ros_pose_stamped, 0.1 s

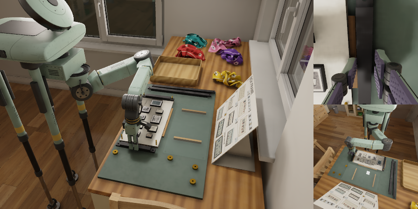R 568 -162 45, 0 0 -100, 0 -100 0, 26. Base. Camera 909 -988 922, -22 78 -59, 97 26 -2
pose: {position: {x: 0.5679, y: -0.1622, z: 0.0445}, orientation: {x: -1.000, y: 0.000, z: 0.002, w: 0.001}}
gripper: {position: 0.0264}
base: {forward: 0.0000, left: 0.0000, turn_left: 0.000}

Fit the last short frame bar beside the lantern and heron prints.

pose: {position: {x: 0.5685, y: -0.1654, z: 0.0438}, orientation: {x: -1.000, y: 0.000, z: 0.001, w: 0.001}}
